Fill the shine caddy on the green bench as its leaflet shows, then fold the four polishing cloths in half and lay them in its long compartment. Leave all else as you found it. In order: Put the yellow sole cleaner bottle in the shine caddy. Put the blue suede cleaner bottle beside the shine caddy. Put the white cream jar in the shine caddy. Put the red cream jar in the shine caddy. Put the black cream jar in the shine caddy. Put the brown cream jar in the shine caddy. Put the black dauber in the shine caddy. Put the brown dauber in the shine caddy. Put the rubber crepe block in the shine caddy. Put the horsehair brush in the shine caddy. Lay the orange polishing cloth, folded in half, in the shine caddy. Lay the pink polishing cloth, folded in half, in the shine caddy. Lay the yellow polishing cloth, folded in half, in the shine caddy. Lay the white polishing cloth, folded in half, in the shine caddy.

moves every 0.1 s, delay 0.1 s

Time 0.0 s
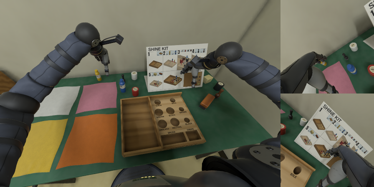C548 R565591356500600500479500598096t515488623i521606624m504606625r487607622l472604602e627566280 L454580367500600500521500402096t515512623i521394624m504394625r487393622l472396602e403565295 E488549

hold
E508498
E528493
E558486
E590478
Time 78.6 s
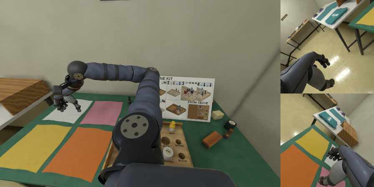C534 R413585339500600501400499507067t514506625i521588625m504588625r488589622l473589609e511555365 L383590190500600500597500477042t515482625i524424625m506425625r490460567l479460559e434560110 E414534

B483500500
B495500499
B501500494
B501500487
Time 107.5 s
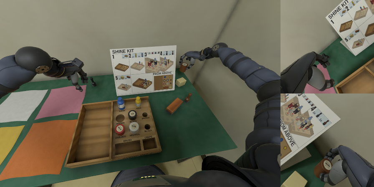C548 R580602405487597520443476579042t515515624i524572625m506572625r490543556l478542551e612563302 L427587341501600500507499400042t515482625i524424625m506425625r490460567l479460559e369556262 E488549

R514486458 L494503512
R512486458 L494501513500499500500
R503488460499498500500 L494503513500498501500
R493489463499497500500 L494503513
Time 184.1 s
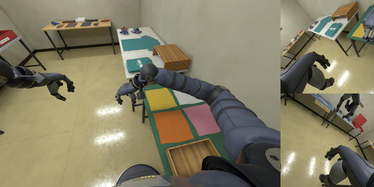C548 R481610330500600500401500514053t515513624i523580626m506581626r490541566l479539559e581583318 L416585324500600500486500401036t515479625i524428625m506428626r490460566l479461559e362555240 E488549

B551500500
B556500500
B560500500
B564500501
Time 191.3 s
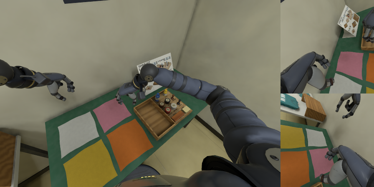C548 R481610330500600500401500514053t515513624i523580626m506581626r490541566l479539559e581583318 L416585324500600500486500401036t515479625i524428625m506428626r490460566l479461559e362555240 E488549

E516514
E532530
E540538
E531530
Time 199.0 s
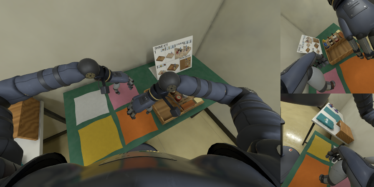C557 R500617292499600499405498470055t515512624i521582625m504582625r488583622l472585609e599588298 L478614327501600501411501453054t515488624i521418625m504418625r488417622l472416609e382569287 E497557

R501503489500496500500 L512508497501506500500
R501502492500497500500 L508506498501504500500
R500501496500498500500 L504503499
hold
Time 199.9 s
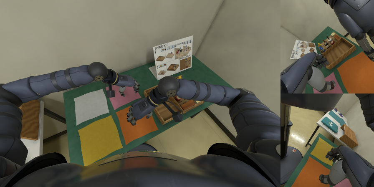C557 R500619287499600500407498462055t515512624i521582625m504582625r488583622l472585609e599589297 L484619326501600501407501462054t515488624i521418625m504418625r488417622l472416609e386571291 E497557

R500512500e500512500 L500512500e500512500
R500517500e500517500 L500517500e500517500
R500522500e501521499 L500521500e500521500
R500525500e501523498 L500525500e500523499
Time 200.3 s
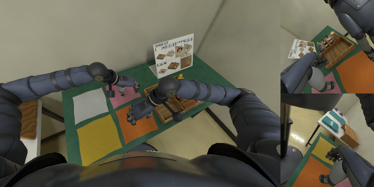C557 R500619287499600500407498462055t515512624i521582625m504582625r488583622l472585609e599587298 L484619326501600501407501462054t515488624i521418625m504418625r488417622l472416609e386570291 E497557

R500524500e501522498 L500525500e500522499
R500520499e501520500 L500521499e500520500
R500520499e500520500 L500520499e500520500
R500520500e500520500 L500519500e500520500
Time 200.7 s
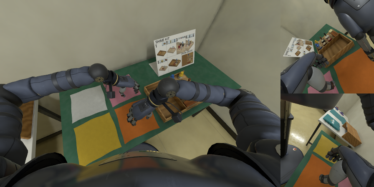C557 R500620287498600500407498462055t515512624i521582625m504582625r488583622l472585609e599589297 L484620326501600501407501462054t515488624i521418625m504418625r488417622l472416609e386572291 E497557

R500519500e500519500 L500519500e500520500
R500517500e500518501 L500518500e500519500
R500519500e500519500 L500520500e500519500
R500520500e500520500 L500520500e500519500
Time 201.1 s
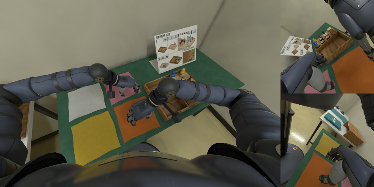C557 R500620287499600500407498462055t515512624i521582625m504582625r488583622l472585609e599588297 L484620326501600501407501462054t515488624i521418625m504418625r488417622l472416609e386571290 E497557

R500520500e500520500 L500519500e500520500
R500518500e500519501 L500518500e500519500
R500519500e500520500 L500519500e500520500
R500519499e500520500 L500519500e500520500
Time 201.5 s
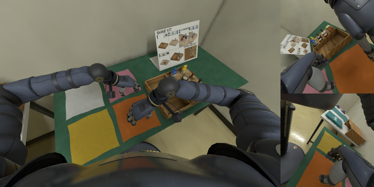C557 R500620287499600500407498462055t515512624i521582625m504582625r488583622l472585609e599588297 L484620326501600501407501462054t515488624i521418625m504418625r488417622l472416609e386571291 E497557

R500520499e500520500 L500520499e500520500
R500520500e500520500 L500520499e500520500
R500520500e500520500 L500520500e500520500
R500520500e500520500 L500520500e500520500
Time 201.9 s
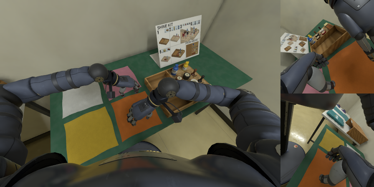C557 R500620287499600500407498462055t515512624i521582625m504582625r488583622l472585609e599588297 L484620326501600501407501462054t515488624i521418625m504418625r488417622l472416609e386571291 E497557

R500520500e500520500 L500520500e500520500
R500520500e500520500 L500520500e500520500
R500519500e500520500 L500519500e500519500
R500518500e500519501 L500518500e500519500
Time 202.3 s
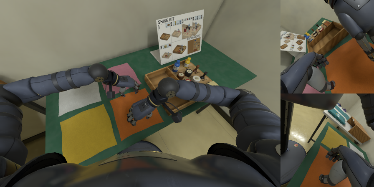C557 R500620287499600500407498462055t515512624i521582625m504582625r488583622l472585609e599589297 L484620326501600501407501462054t515488624i521418625m504418625r488417622l472416609e386572291 E497557

R500515500e500517502 L500514500e499518501
R500510500e500513502 L500510500e499513501
hold
hold
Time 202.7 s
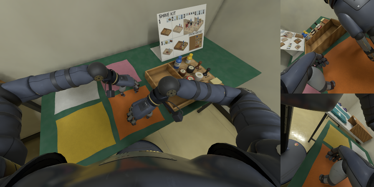C557 R500618287498600499407498462055t515512624i521582625m504582625r488583622l472585609e599588297 L484618326501600501407501462054t515488624i521418625m504418625r488417622l472416609e386570291 E497557

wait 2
R500501500
hold
R500501499 L500501500
R500502499 L500502500
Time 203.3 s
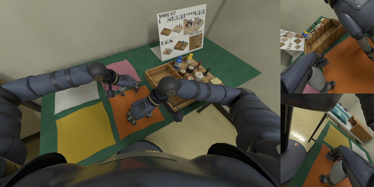C557 R500618287499600500407498462055t515512624i521582625m504582625r488583622l472585609e599588298 L484618326501600501407501462054t515488624i521418625m504418625r488417622l472416609e386571291 E497557

R500503500 L500503500
R500504500 L500504500
R500506500 L500506500
R500507500 L500507499
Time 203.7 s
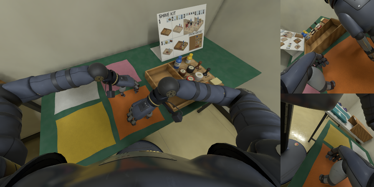C557 R500620287499600500407498462055t515512624i521582625m504582625r488583622l472585609e599589297 L484620326501600501407502462054t515488624i521418625m504418625r488417622l472416609e386572291 E497557

R500507500 L500507499499501499500
R500508500 L500508500
R500509500 L500509500500500500500
R500509500 L500509500
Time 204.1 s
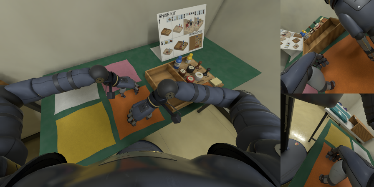C557 R500623287499600500407499462055t515512624i521582625m504582625r488583622l472585609e599590296 L484623326502600500407502463054t515488624i521418625m504418625r488417622l472416609e386573290 E497557

R500508500 L500508500
R500507500 L500507500
R500506500 L500506500
R500505500 L500505500
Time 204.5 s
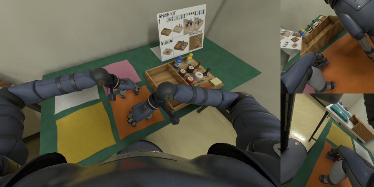C557 R500626287499600500407499462055t515512624i521582625m504582625r488583622l472585609e599592295 L484627326502600500407502463054t515488624i521418625m504418625r488417622l472416609e386575290 E497557

R500504500 L500504500
R500503500
L500501500
L500501500
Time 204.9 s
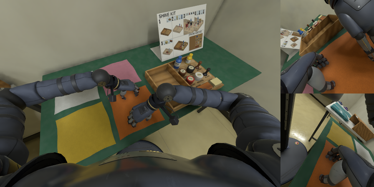C557 R500628287499600500407499462055t515512624i521582625m504582625r488583622l472585609e599592294 L484628326502600501407502463055t515488624i521418625m504418625r488417622l472416609e386575289 E497557

hold
hold
R500502500t501500500 L500502500t500501500
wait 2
R501502500t501503500i500497500m500497500r500497500l500497500 Lt500498500i500502500m500503500r500503500l500503500
Rt501511500i500495500r500494500l500494500 Lt501489499i500505500r500506500l500506500
Rt502522497i500489499m500494499 L500502500t501478497i500511499m500505499r500506500
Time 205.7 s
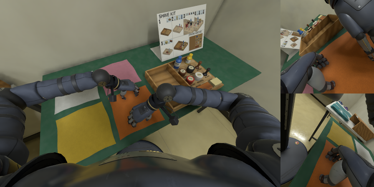C557 R500628288499600500407499462053t514512624i521581625m504581625r488581622l472583609e599592294 L484628326501600501407501463053t515488624i521419625m504419625r488419622l472418609e386575290 E497557

Rt503529494i500486498m500493498r500495500l500496500 Lt502470494i500514498m500507498r500505500l500504500
R499502499499500501500t503528494i500487498m500492499r500495500l500495500 Lt502475494i500513498m500508498r500505500l500505500
R499501500t499488502i500506501m500501501r500501500l500501500 Lt501491498i500508499m500507500r500507500l500507500
Ri500511502 Lt499503502i500503500m500505501r500508500l500508500
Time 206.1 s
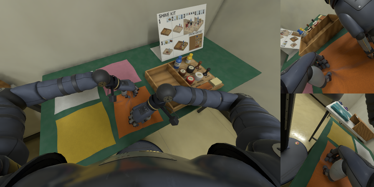C557 R500628287498600499407498462015t517540620i521567624m504573624r488574622l472576609e600592294 L484628326502600500407502463014t517460619i521434623m504427623r488426622l472424609e386576289 E497557

Ri500513501m500505501 Lt499509504i500499501r500507500l500507500
Rt499487501i500508500 Lt499508503r500505500l500505500
Rt500488501i500503500m500501500 Lt499506502r500504500
R500500500t500488501i500498500m500499500 L500500500m500502500l501502500
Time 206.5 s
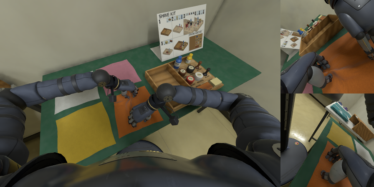C557 R500628287498600499407498462042t515522624i521580625m504578625r488578622l472579609e600592294 L484628326502600501407502463020t516467623i521434624m504430625r488434622l472433609e386576290 E497557

Rt500489501i500497500m500499500
Rt500491501i500497500 Lm500502500
Li500501500l500501500
Rt500495500 Lt500501500r500501500
R501501501t500497500 Lt500502501i500500501
Rt500498500
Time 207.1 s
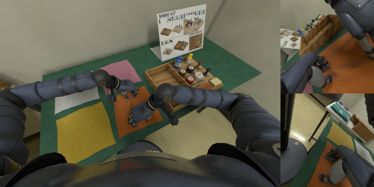C557 R500628287498600499407498462049t515513625i521577625m504577625r488578622l472579609e599592294 L484628326502600501407502463020t515469623i521435625m504432625r488437622l473435609e386576290 E497557

Rt500499500 Lt500503501l500501500
Lm500501500r500501500
Rt499500500 Ll500502500
R501502500 Lt500497499i500502499m500502500
Rt499500500 L500502500t501487496i500507498m500504499r500501500
Rt499501500 Lt502478492i500512496m500507498
Lt502479492i499512496m500507498
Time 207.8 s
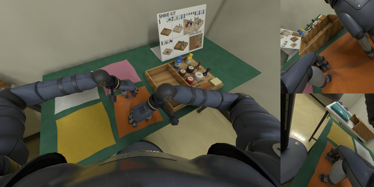C557 R500628287499600499407499462047t515515624i521577625m504577625r488578622l472579609e600592294 L484628326502600501407502463010t516462621i521438624m504435624r488438622l472437609e386576290 E497557

Rt500501500 L500500501i499508498m500506499r500502500l500501500
Li499508498l500502500
Rt500502500 Lt502488495i500510497m500504499r500503500l500503500
Lt502487495i500511497m500504499r500503500l500503500
Lt502486494m500504499
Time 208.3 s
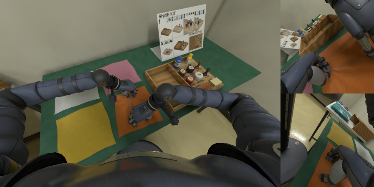C557 R500628287499600499407499462047t515515624i521577625m504577625r488578622l472579609e599592294 L484628326502600501407502463000t516455620i521441624m504441623r488441622l472439609e386576290 E497557

Rt500503500 Li500512496m500504499r500502500l500502500
L500501500t502485494m500505499r500502500l500502500
Lt502485493i499513495
Rt500503500 Lt501484493m501505498r500502500l500502500
Rt500504500 Li499514495m501506498
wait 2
Lt501483492r500501500l500501500
